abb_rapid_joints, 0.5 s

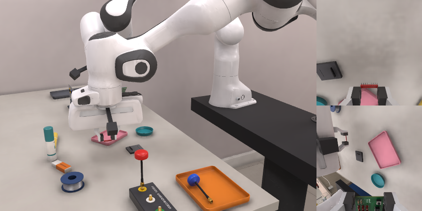R joints -27 29 40 114 33 42 -17, 659 -171 148, -1 64 -77, 0 -77 -64, 39. L joints 53 55 -34 79 37 56 94, 708 8 62, 1 -6 -100, 100 -9 1, 22. Camera 886 810 425, -37 -87 -32, -92 39 -1
T_ROB_R: MoveAbsJ [-26.7,29.0,39.9,114.2,33.2,41.5,-16.7], vmax, fine, tool0;
T_ROB_R: g_MoveTo 38.7;
T_ROB_L: MoveAbsJ [52.8,54.8,-34.2,78.6,37.1,55.6,94.4], vmax, fine, tool0;
T_ROB_L: g_MoveTo 21.7;

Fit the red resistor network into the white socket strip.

T_ROB_R: MoveAbsJ [-21.0,31.2,40.0,111.5,32.4,38.4,-12.1], vmax, fine, tool0;
T_ROB_R: g_MoveTo 28.7;
T_ROB_L: MoveAbsJ [48.1,31.5,-30.5,103.2,52.6,51.9,74.9], vmax, fine, tool0;
T_ROB_L: g_MoveTo 0.4;
